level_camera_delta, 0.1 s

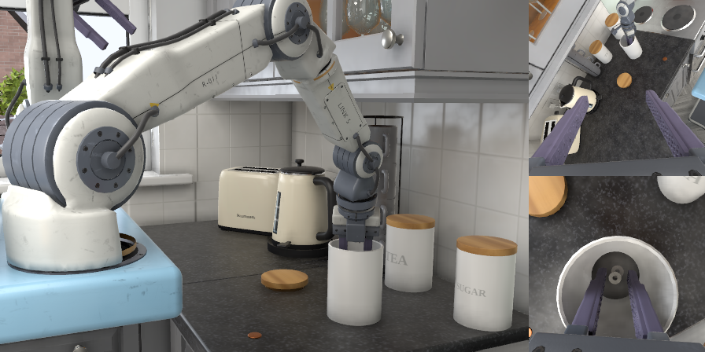R 170 324 1015, 5 95 31, 98 0 -17, 29. L -293 -124 1139, 73 68 -4, -42 41 -81, 80. Camera 1310, 0 14 99, 100 -1 0

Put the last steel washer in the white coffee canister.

R500461495520500497500 L500500500
